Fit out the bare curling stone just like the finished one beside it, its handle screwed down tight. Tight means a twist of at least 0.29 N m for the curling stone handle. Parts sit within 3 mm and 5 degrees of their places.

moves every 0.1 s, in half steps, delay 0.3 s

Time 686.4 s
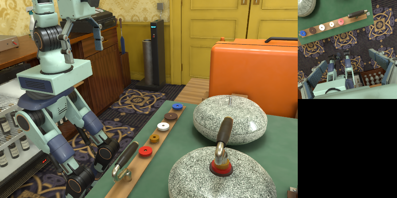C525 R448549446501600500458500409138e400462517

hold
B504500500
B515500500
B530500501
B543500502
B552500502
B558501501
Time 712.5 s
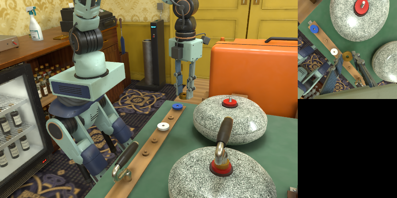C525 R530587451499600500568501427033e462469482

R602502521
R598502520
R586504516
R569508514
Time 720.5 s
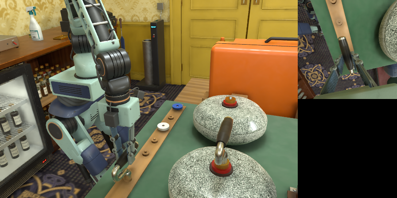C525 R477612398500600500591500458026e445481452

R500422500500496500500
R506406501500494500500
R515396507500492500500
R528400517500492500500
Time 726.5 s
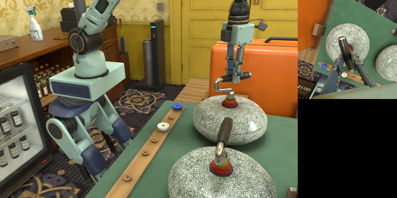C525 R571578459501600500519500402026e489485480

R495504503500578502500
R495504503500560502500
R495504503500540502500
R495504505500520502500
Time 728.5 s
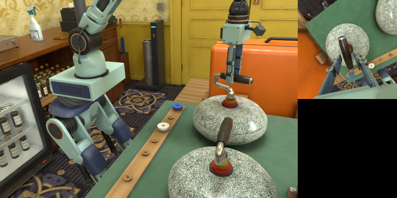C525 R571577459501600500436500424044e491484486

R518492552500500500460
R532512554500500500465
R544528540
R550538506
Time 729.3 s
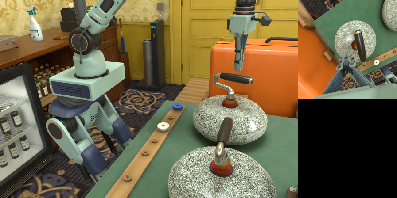C525 R580574470500600500436500423000e497488490

R464500415500494498500
R433498428500494498500
R410498455500494500500
R405498496498494500500
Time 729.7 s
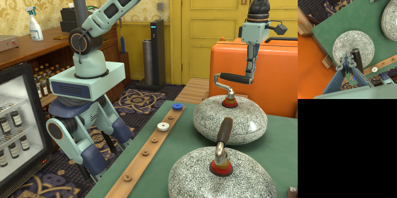C525 R584577455499600500437500422000e503497483

R408498531498494500500
R424496564500494502500
R455498586502494502500
R494502596502494502500
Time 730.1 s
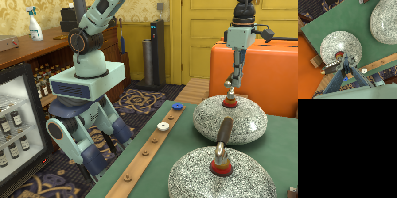C525 R568577446501600500441500419000e490485480

R527502592500494502500
R560502575500494502500
R584502553502494502500
R593502514502494500500
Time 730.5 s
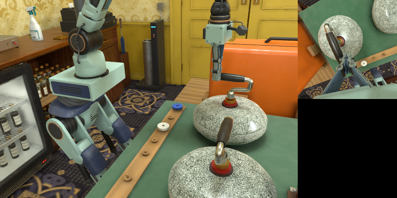C525 R557577462501600500445500417000e480475489

R595502477500494500500
R577502442500494498500
R555504416500494498500
R515502401500494498500
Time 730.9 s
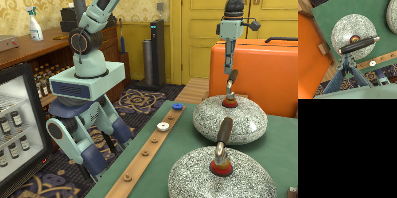C525 R574577473499600500449500414000e492483491

R482502402500494498500
R447500418500494498500
R420498442498494498500
R406496480498494500500
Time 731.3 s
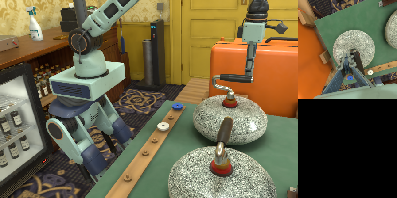C525 R585578458499600500453500412000e503497483

R404496516500494500500
R418498551500494502500
R440498577500494502500
R478500594500494502500
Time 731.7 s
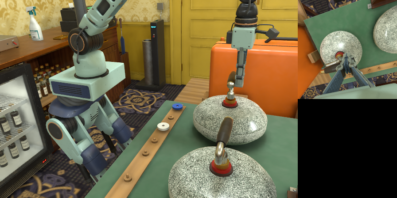C525 R569578445500600500457500410000e491487479

R512502595500494502500
R549502585502494502500
R574502565502494502500
R592502530502494502500
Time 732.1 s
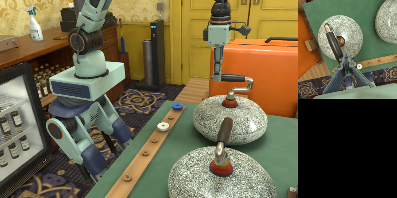C525 R557577460501600499461500408000e480476487

R598504494502494500500
R586504456500494498500
R565502426500494498500
R532500406500496498500
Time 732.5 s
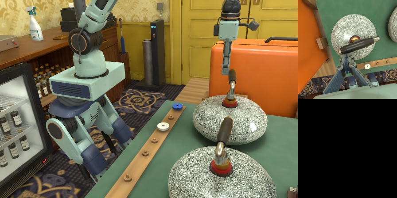C525 R571577474499600500465499406000e490482490

R496502400500496498500
R460500412498494498500
R431498430498494498500
R413498465500494498500e430434482
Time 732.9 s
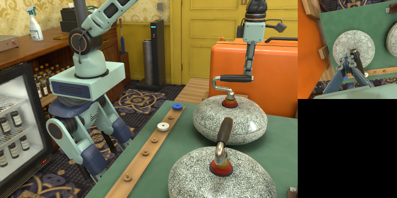C525 R585578460499600500469500405000e502497483

R403498498500494500500
R413498538500494500500
R430498569500494502500
R461500589500494502500
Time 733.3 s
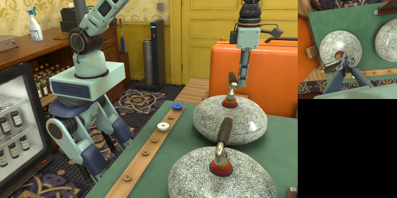C525 R572578445500600500473500404000e493489477

R494500598500494502500
R531502592502494502500
R564502576502494502500
R586502541502494502500
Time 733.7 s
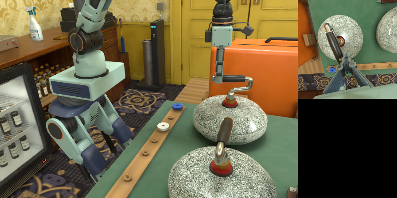C525 R557578458501600499477500403000e480476484

R596502508502494500500
R590502470502494498500
R575504440500494498500
R547502415500494498500
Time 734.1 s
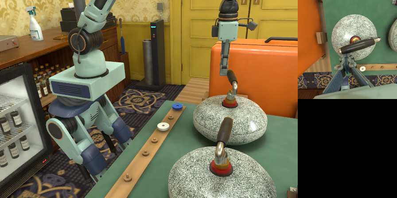C525 R569578473499600499482499402000e488481488

R515502401500494498500
R475500405498494498500
R443500419498494498500
R417498452500494498500
